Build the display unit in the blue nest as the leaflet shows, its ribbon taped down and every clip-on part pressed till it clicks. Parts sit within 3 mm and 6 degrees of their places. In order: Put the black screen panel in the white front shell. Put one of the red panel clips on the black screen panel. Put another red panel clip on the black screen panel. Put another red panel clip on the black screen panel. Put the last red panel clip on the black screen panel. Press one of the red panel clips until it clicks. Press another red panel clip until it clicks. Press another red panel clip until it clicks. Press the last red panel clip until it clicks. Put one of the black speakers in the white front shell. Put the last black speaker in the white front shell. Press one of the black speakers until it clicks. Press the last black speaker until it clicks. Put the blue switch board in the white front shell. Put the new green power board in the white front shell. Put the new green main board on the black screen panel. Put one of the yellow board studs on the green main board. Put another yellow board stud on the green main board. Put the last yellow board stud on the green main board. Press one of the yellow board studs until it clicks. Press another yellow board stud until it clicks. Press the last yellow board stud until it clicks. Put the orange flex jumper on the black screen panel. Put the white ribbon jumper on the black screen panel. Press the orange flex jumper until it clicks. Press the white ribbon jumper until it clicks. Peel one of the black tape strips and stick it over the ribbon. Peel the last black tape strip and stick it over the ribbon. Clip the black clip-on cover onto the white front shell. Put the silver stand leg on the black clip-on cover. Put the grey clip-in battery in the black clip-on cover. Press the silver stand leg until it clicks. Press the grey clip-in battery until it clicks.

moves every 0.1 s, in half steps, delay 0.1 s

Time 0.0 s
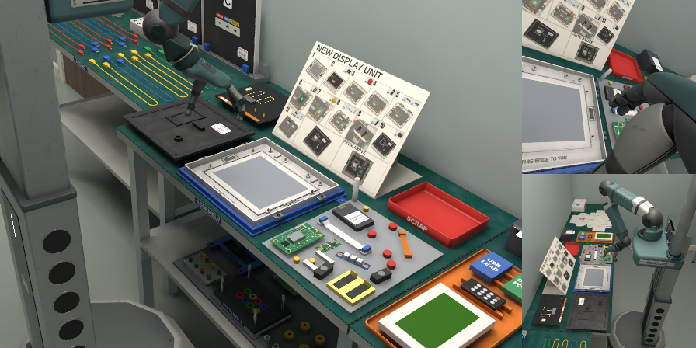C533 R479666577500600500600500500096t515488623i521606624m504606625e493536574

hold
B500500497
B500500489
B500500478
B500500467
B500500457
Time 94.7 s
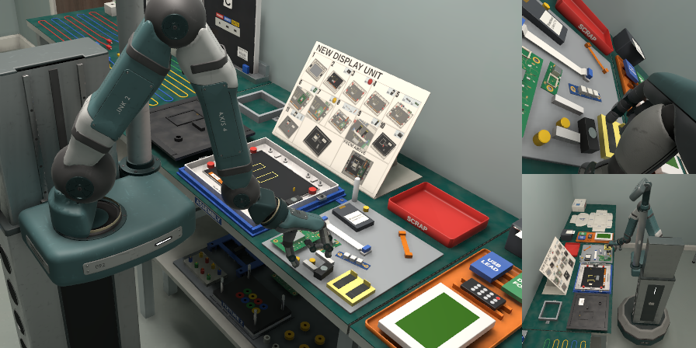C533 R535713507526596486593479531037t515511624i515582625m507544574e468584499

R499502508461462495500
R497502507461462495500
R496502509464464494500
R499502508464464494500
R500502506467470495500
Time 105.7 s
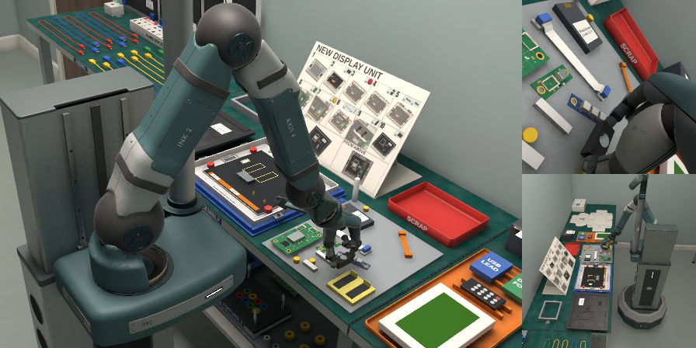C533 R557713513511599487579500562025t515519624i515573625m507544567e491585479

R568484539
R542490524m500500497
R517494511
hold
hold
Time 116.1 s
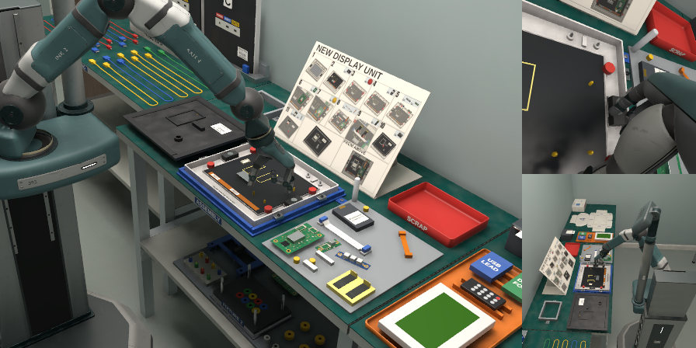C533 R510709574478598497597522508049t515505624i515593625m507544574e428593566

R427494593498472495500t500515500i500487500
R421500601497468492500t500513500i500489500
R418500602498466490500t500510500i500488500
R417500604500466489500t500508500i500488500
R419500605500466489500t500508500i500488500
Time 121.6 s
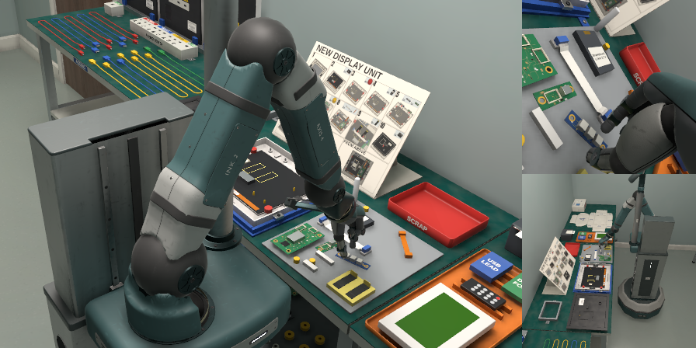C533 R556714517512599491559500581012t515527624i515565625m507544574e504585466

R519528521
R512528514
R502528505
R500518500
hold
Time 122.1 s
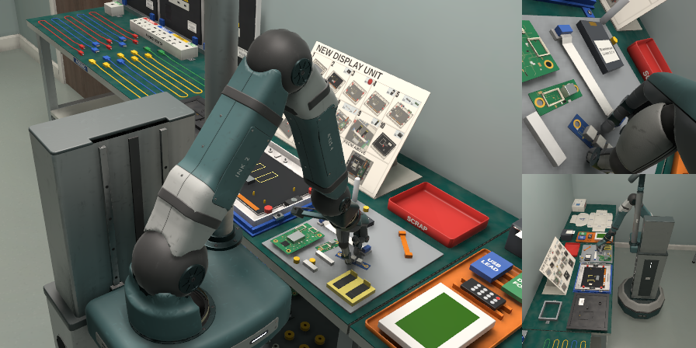C533 R559721520512599491558500581012t515527624i515565625m507544574e509590471

hold
R502500496498498499500
hold
R502502496i500501500
Ri499501500
hold
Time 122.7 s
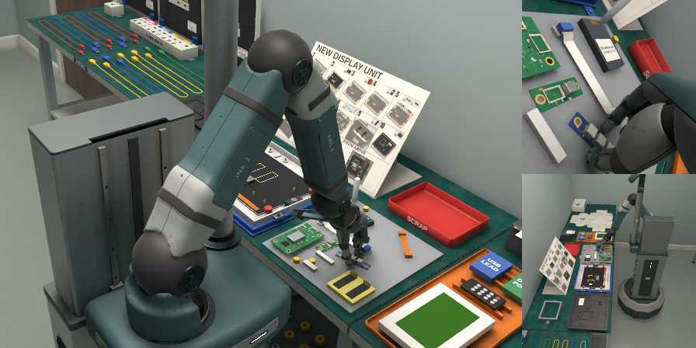C533 R559721519513599491558500582012t515528624i515565625m507544574e509590471

hold
Rt500504500i500496500
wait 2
Rt500503500i501495500
Rt500503500i501494500
Ri501494500
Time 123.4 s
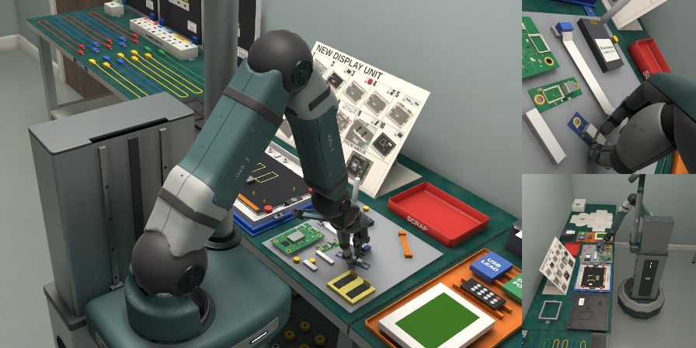C533 R559721519513599491558500582006t515532624i515563626m507544574e509590470

R499502497t500503500i501492499
Rt500503500i501491499
Rt500503500i501492499
Rt500502499i501495498
Rt500506498i501492497m500500498
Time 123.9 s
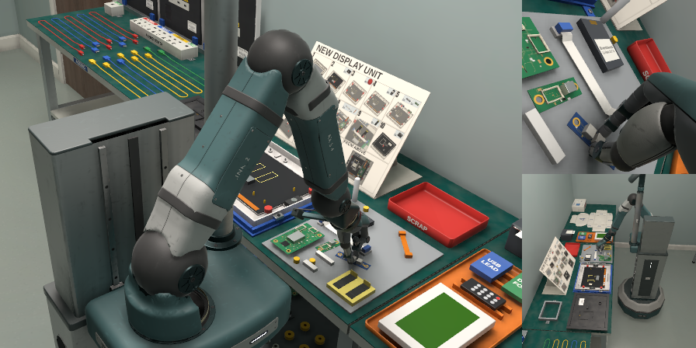C533 R559721519513599491558500582002t515534625i516558626m507544574e509590470

Rt501509497i502490496m500500497
R500494500m500500497
R501478498m500500497
R501456498m500500497
R503438499t501508498i501492498m500500497
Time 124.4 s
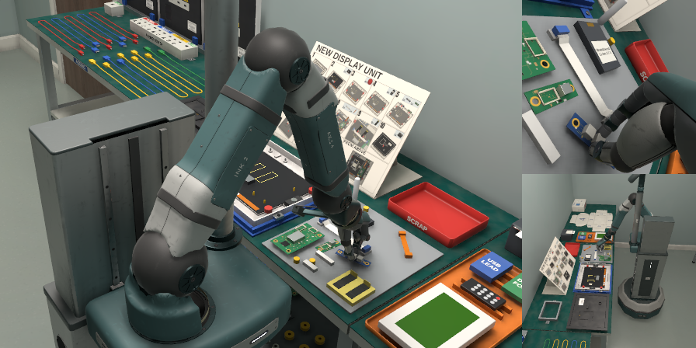C533 R560716519513599491558500582001t515535624i516557626m507544570e506588468

R522430500503504499500t500505499i500495499m500500497
R552428500506510496500t500504499i500496499m500500497
R585444499509516493500m500500499
R611468499513520490500
R624488498514520488500i501495498
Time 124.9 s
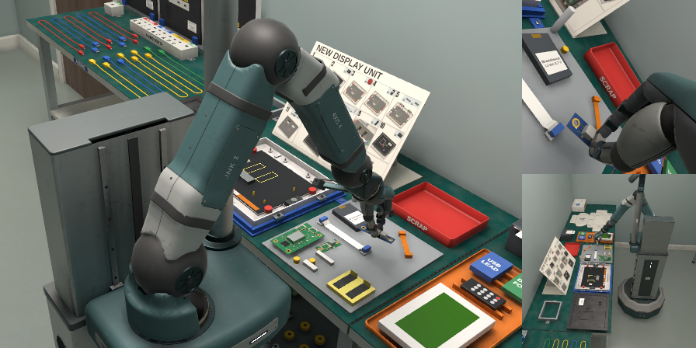C533 R573701519516599495565494576001t515534624i516557626m507544566e503583462

R624498498514518488500t501506499i501494498
R608500495512516488500t501507498i501493498m500500499
R584502496509512489500t501508498i501492498m500500498
R552502496505506493500t501508497i501491497
R523500497t501507498i501492497m500501498
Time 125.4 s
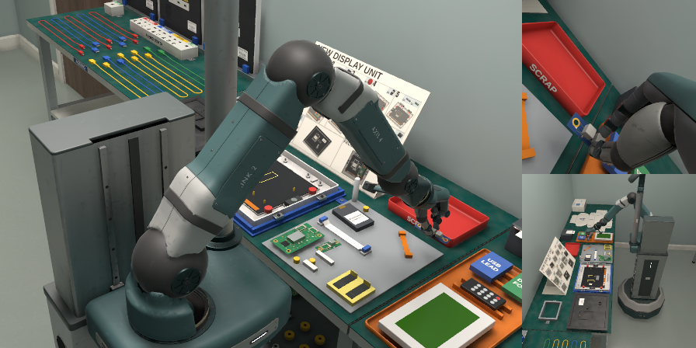C533 R602701519524597502574480564001t515535624i516557626m507544565e517592464

Rt501506498i501493497
R498500499501500498500t501504499i501496499
Rm500499502
hold
Rt500504499m500499503 B499500500
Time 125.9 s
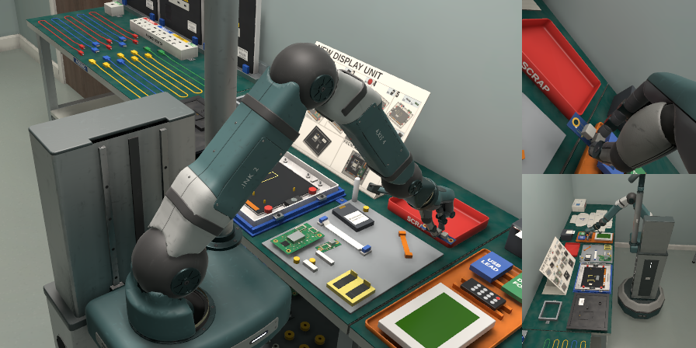C533 R603700519525597502574479564002t516534624i516557626m507544566e518593464

B494500500
R500500500 B486500500
B477500500
B470500500
B463500501
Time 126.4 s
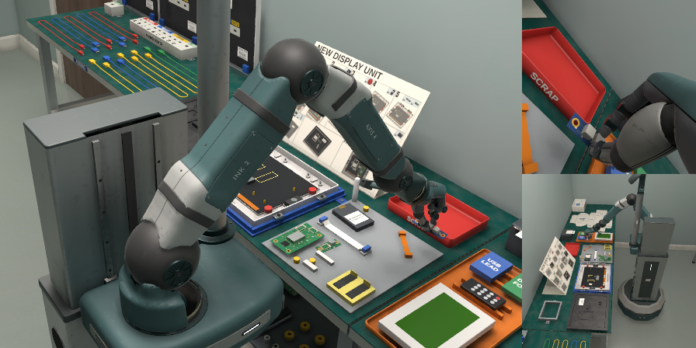C533 R597700526525597502574479564002t516534624i516557626m507544567e512593471

B457500501
B451500501
B445500501
B440500501
B437500500
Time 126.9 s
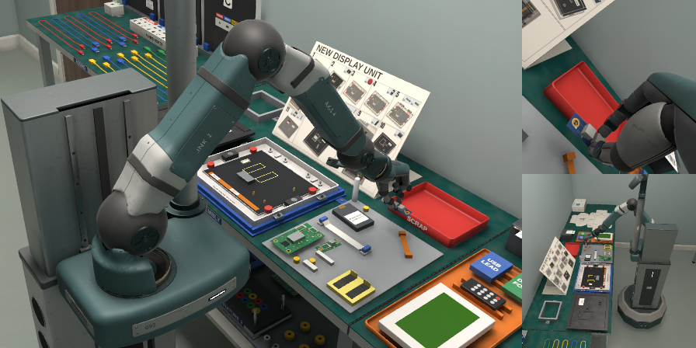C533 R580700549525597502574479564002t516534624i516557626m507544567e495593493

B434500500
B431500501
B430500501
B429500501
B429500501
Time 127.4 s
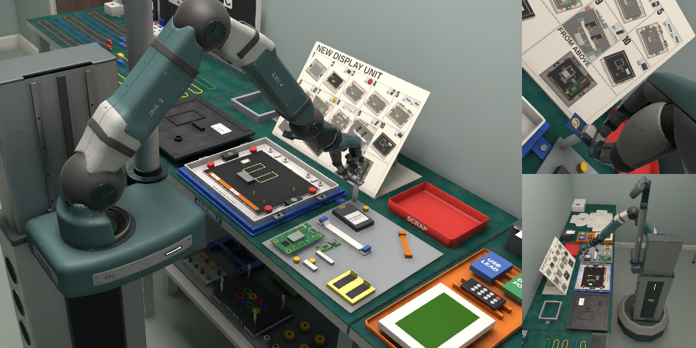C533 R557700579525597502573479565002t516534624i516557626m507544567e472593523

B430500501
B433500501
B435500501
B438500501
B443500501
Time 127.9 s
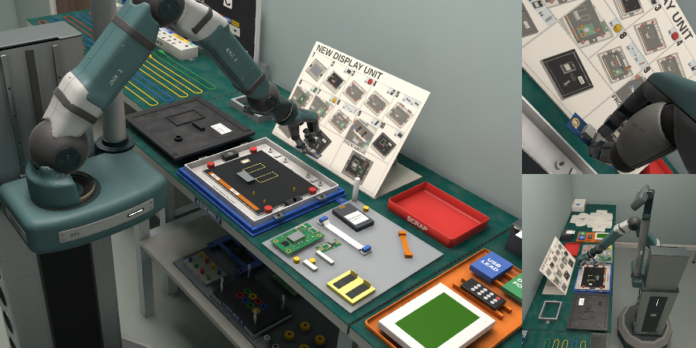C533 R534700609525597502573479565002t516534624i516557626m507544567e449593553

B448500501
B453500500
B460500500
B466500500
Rt501505499 B473500500
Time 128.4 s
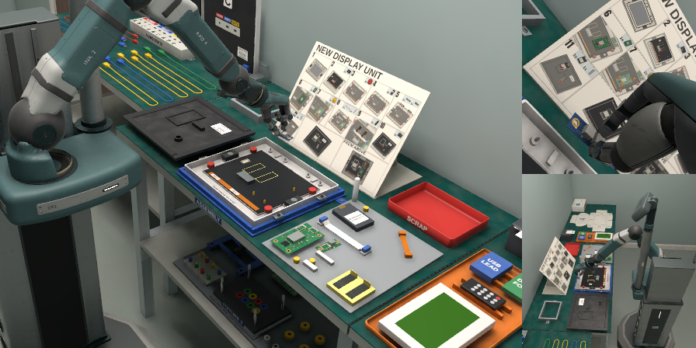C533 R519700628526597502573479565002t516534624i516557626m507544567e434593572

B481500500
B489500501
hold
hold
hold
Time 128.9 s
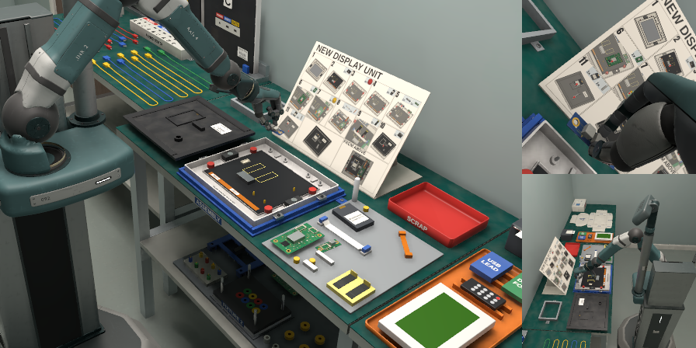C533 R515700633525597502573479565001t516534624i516558626m507544567e431593576

hold
R501504498
R510524487501504503500
R517544475501508503500
R521548472501508503500
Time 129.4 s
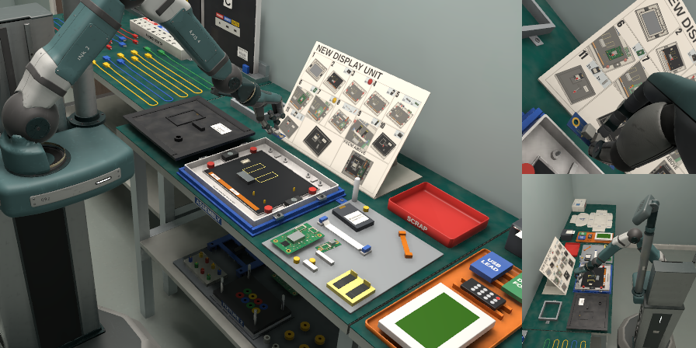C533 R517706630524597502575480563001t516534624i516558626m507544567e434595577

R517540475501508503500
R511524485
hold
hold
hold
hold
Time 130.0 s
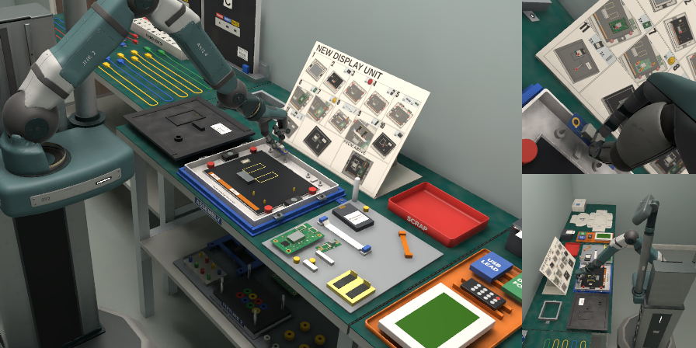C533 R520711627523597502578481560001t516534624i516558626m507544567e438598577

R499510497499498497500
R498520499498496495500
R498522499
R500520500
R500518500
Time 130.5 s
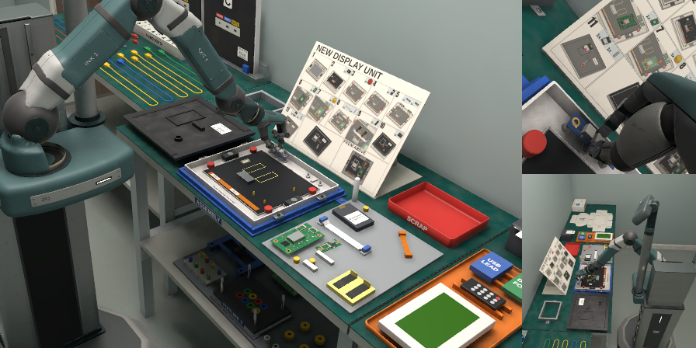C533 R520715627525597501576479561001t516534624i516558626m507544567e439600578

R500516500
R500510500
hold
hold
R498500499t500503499i500495499
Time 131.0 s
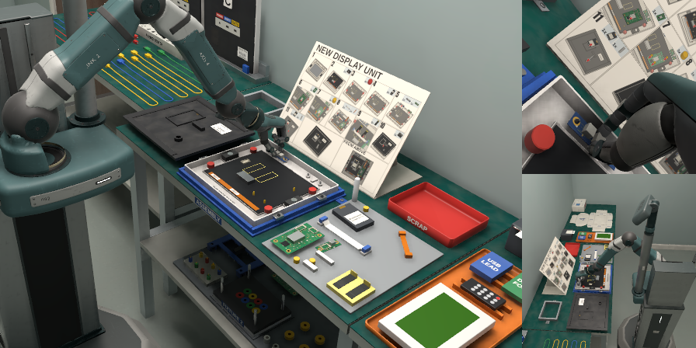C533 R520718627525597501576479561001t516535624i516558626m507544567e441602579

R498498499t500501500i500498500
Rt500499500i500501500
Rt500496500i500503499
R500498500t500494500i500505499
R500496500
R499482497
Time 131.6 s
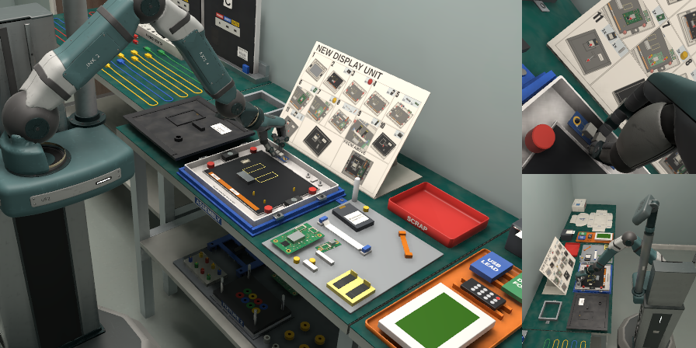C533 R520718626525597501576480561005t516532624i516560625m507544567e440602579

R499468493i499505501
R504470465494502498500t500501500i499504500m500500502
R513480434491502496500t500501500i500501500m500499503
R522492409487504494500m500499504
R528496390483504493500t499500500i500499500m499499503
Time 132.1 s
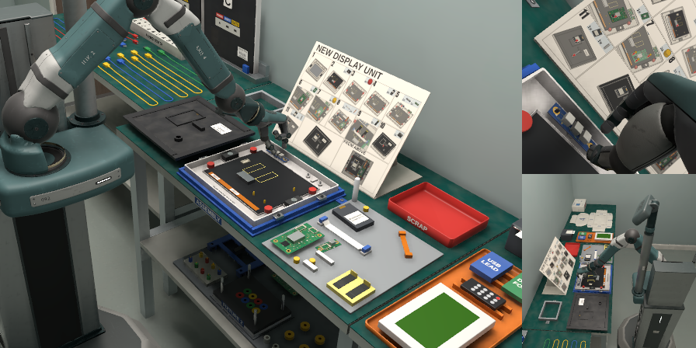C533 R522711616528596496577480561009t516530624i516565626m507543570e438597572

R530498380482504492500
R530500376482506492500i499499500m500500502
R531500376481506494500
R532502374480506496500m500501502
R530502374480506496500
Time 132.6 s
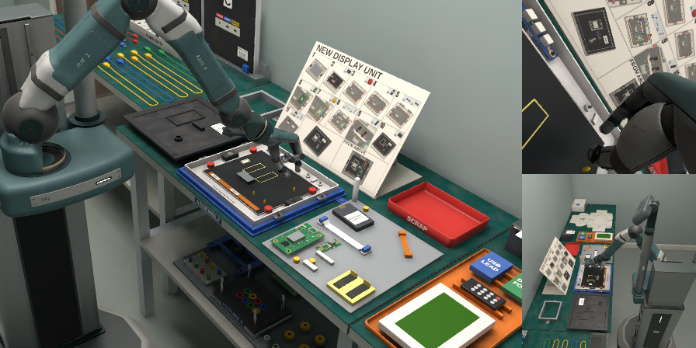C533 R530711584533592479578486560008t515530624i515564626m507543573e441595560

R530502374480506496500
R530500374481506498500
R530500376481506498500
R530500380481506498500
R527504387483504499500
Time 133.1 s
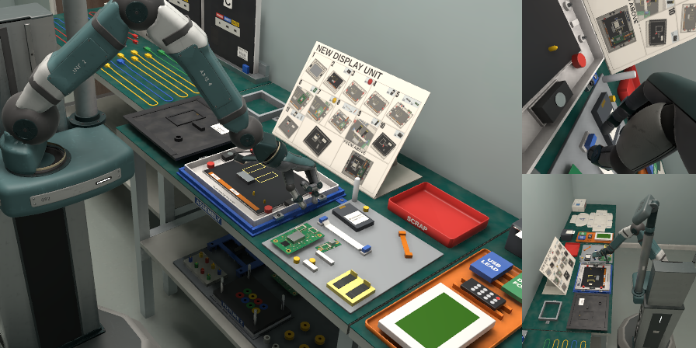C533 R537711553533586462581494558008t515530624i515564626m506543574e444596550

R521512411485504500500
R514518441491502501500
R506512470
R500502489498500499500
R499500497
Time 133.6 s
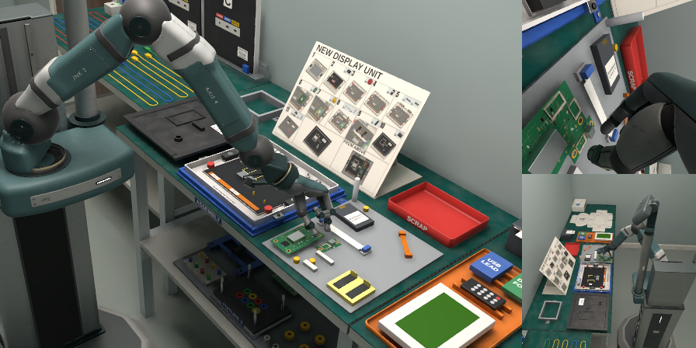C533 R542714533532582452583500556008t515530624i515564626m506543574e447600543

hold
R504502500t500499500i500501499
R528514501
R548530501499498497500i500501500
R537534501t500499500
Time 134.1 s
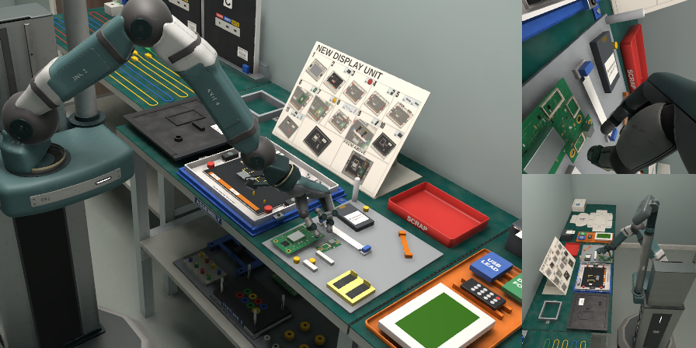C533 R546716533532582452583500556009t515530624i515564625m506544574e451605543

R513528501
hold
R499504502500500500500
hold
hold
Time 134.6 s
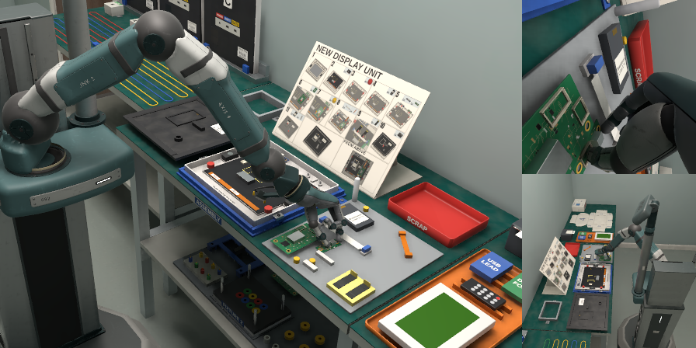C533 R549721533533581452582500557011t514529624i515565626m506544574e454608543

Rt501505500i501494500
hold
Ri500499499
Rt501500500i500498499
Rt501504499i501493498m500500499
Rt501505498i501491498m500500497
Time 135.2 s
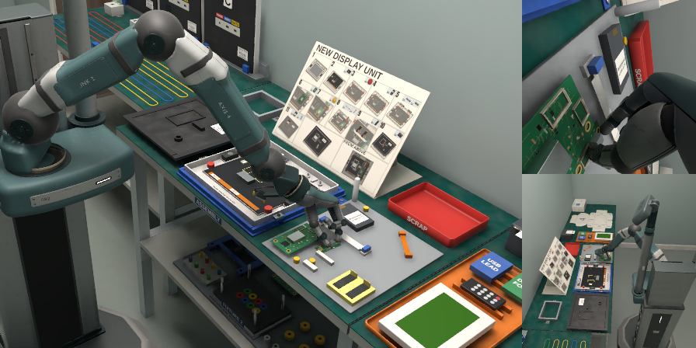C533 R549721533533581452582500557006t514531624i516562626m506544574e454608543

R500498500
R500484500m500500497
R503470497t501503499i501496499m500500497
R520466485500502500500m500500497
R539472471500504500500
R559482454500506500500t500502500
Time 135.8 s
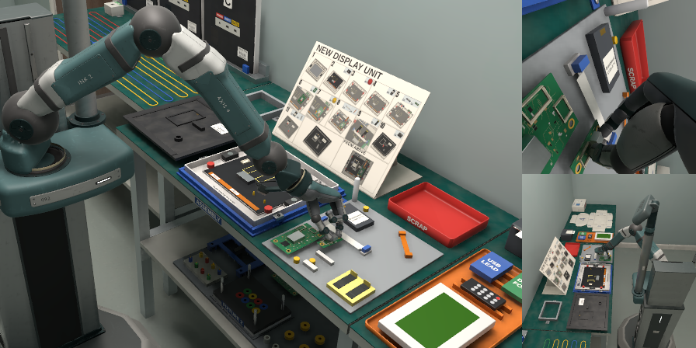C533 R552715531533581451583500556003t515533623i516558625m506544569e453607541

R576490439500508500500i500498500
R583498433500510500500
R581504439500508500500
R562514453501506498500t500503499i500497499
R543524466499504497500t500504499i500496499
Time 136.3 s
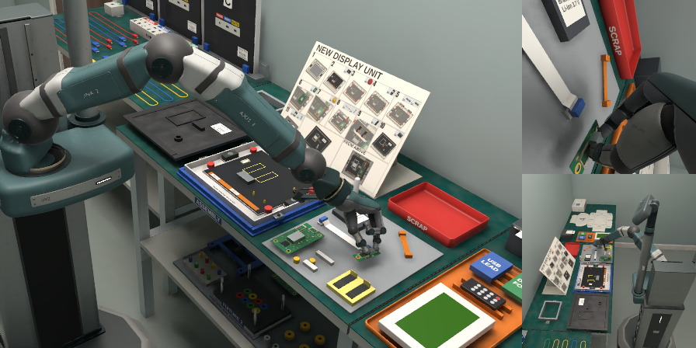C533 R572714515528581449587501549003t515533624i516558625m506544568e461623535

R523530482m500500499
R507532494502502501500i500497499
R503518499513512506500t500503500
R503504497524522510500
R505496493530528511500m500500501
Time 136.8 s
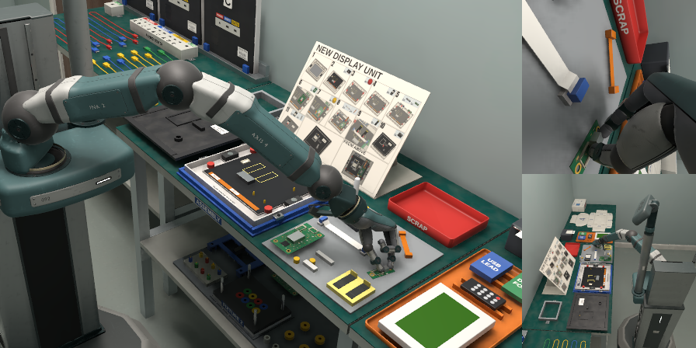C533 R576721512522585453590500543003t515533624i516557625m506544567e464631533

R505498493532532512500
R504498491531536509500
R504498491532536507500
R504498491531538504500
R501498492530538502500
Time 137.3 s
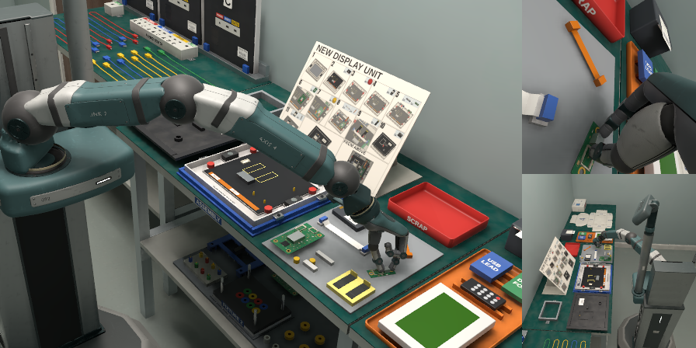C533 R577721511503597477599500512003t514533624i516558625m506544568e466639531

R499500491529538499500
R499500491528538497500
R499500491528538497500
R498500490527540494500
R498500490528540490500
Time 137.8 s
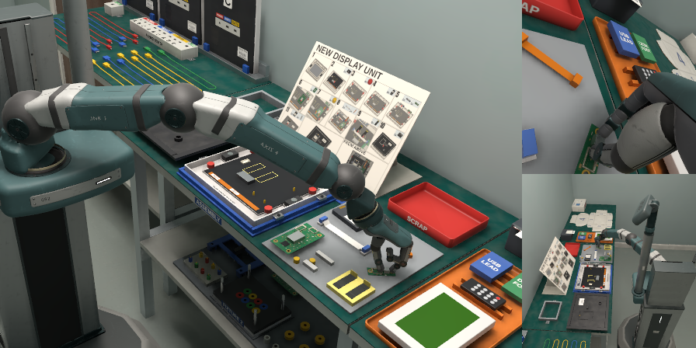C533 R577721510501600503597500475003t514533624i516558625m506544568e466639529

R495500491526538490500
R495502491525538487500t502503499i500498500
R494500493526536485500
R494500493524534484500
R494502493520528485500t501504499i501496499
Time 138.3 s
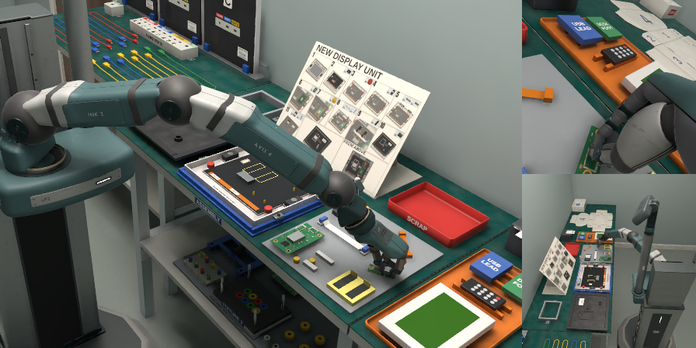C533 R576720508518595525582500442003t515533624i516558626m506544568e464633527

R495502496510516491500
hold
R500502500500500500500
hold
Rt500503500i500497499
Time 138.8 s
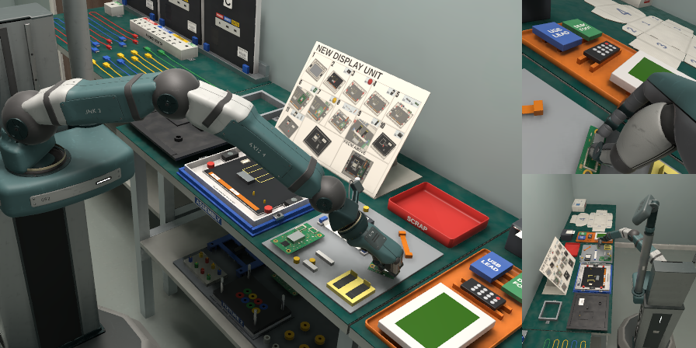C533 R576720508526592529575500434002t515534624i516558626m506544568e463631527

Rt500501500i500499500
R500500500t500499500i500501500
Rt500496500i500503500
R501498498t500494500i499505500
Rt500493500i499508500m500500502
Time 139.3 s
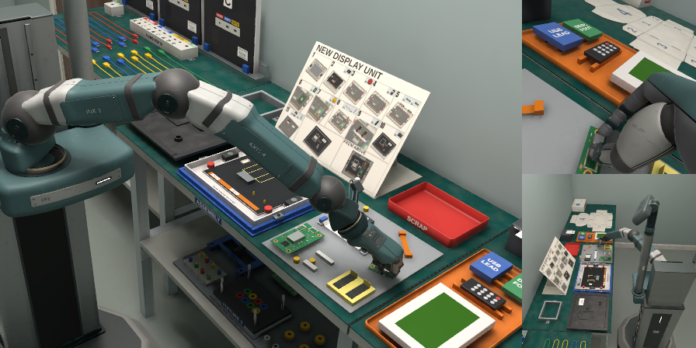C533 R576721508526592529575500434005t515532624i516560626m506544568e463631527

R498494499t500497500i499505500m500499503
R498484499m500499504
R497472503
R480466526497494501500m500500502
R457464554492484503500m500501502
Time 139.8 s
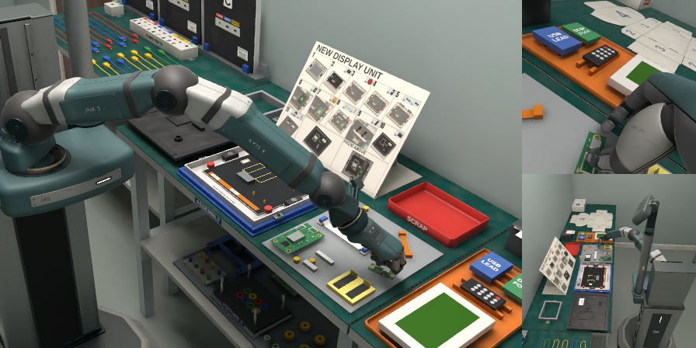C533 R575716509526592529576500435012t515527624i515566626m506543572e461626528

R439476576488476503500
R427490593487472505500
R422496601487470505500
R420498605485468504500
R417500606485466504500
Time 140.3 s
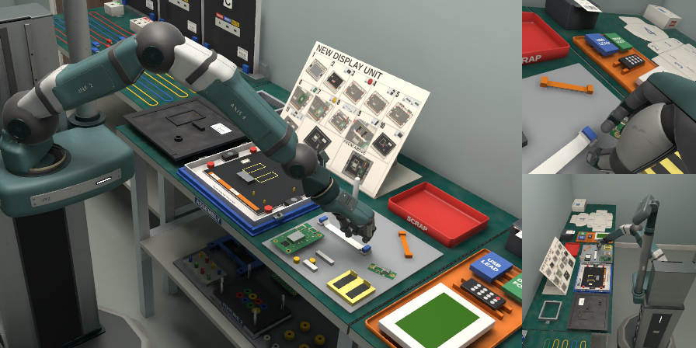C533 R557712531517596523589495455012t515527624i515566626m507544574e452606539

R419500607485466504500
R419500607485464504500
R419500609485462504500
R419500609486462503500
R419500609486460503500
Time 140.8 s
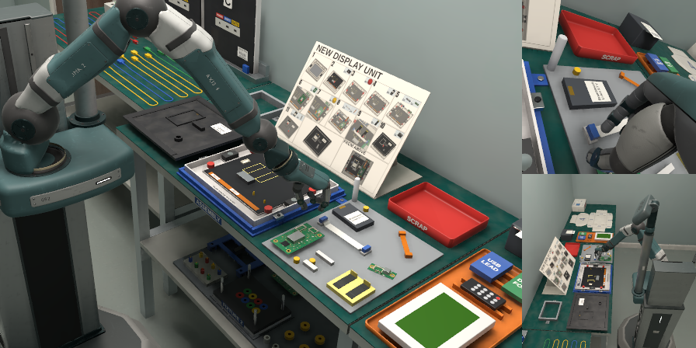C533 R534712558508599513599494488012t515527624i515566626m507544574e442595550

R419500609484458502500
R416500610487458501500
R416500610487458501500
R416500610486456498500
R416500610486454498500
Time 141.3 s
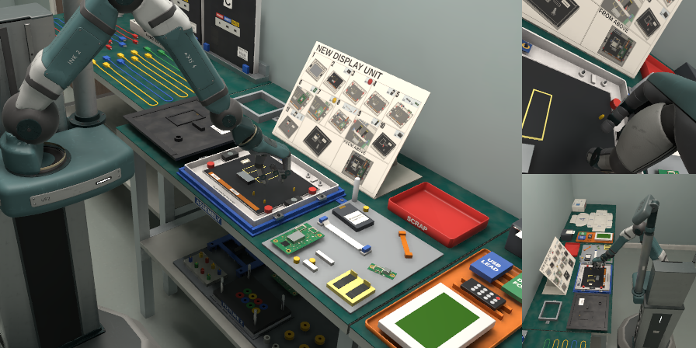C533 R512712585506600501596494527012t515527624i515566626m507544574e432588561

R415500612486452498500
R413502611486452496500
R413500611489452495500
R415500607489452495500
R420500601489456495500
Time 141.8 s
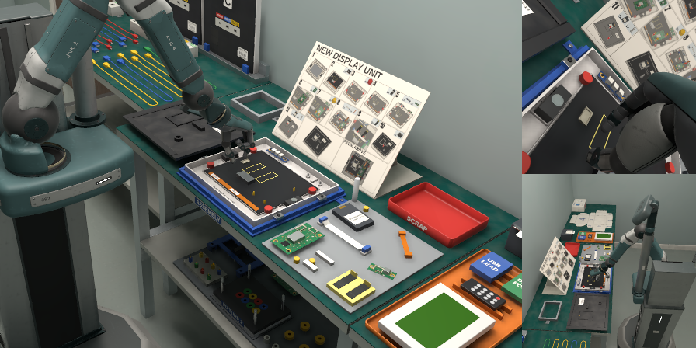C533 R490712613512599491575497567012t515527624i515566626m507544574e423586572

R435500581491464496500
R452500560494474498500
R472500536498486499500
hold
hold
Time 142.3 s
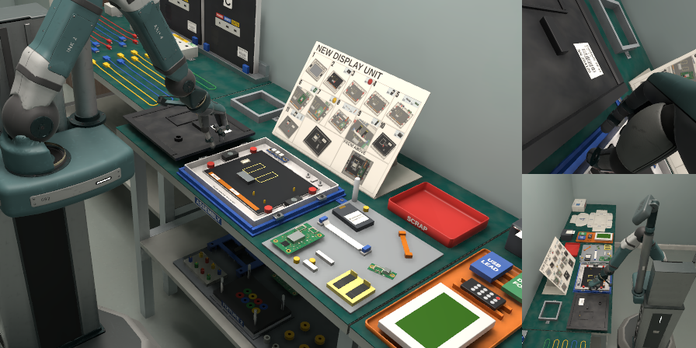C533 R477712628517598488556500583012t515527624i515566626m507544574e419586577

hold
hold
R499500502
R499500502
R499500502
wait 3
B504500500
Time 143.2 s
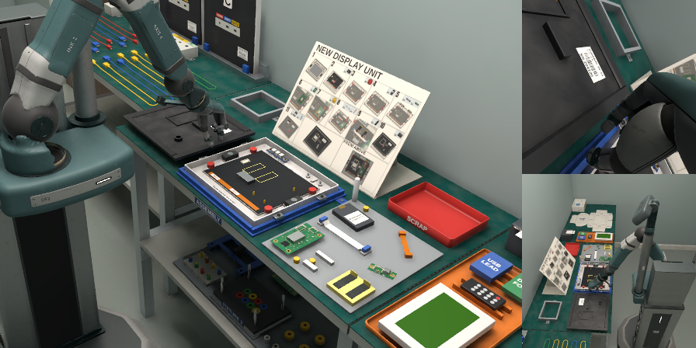C533 R477712628517598489556500583012t515527624i515566626m507544574e419586577

B510500500
B517500500
B524500500
B531500500
B538500500
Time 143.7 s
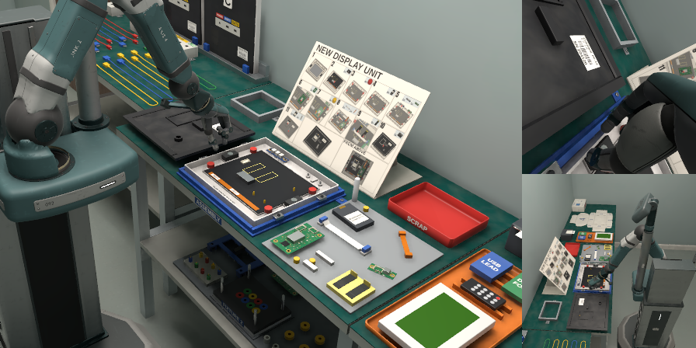C533 R481712623517598489556500583012t515527624i515566626m507544574e423586571

B544500499
B549500499
B554500499
B558500500
B562500500
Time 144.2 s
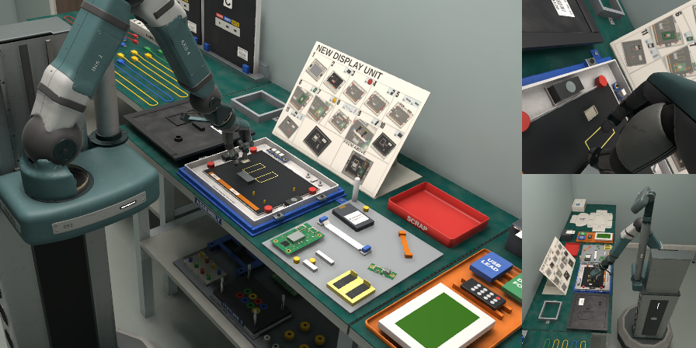C533 R499712601517598489556500583012t515527624i515566626m507544574e443586547

B566500499
B568500499
B570500499
B571500499
B572500499
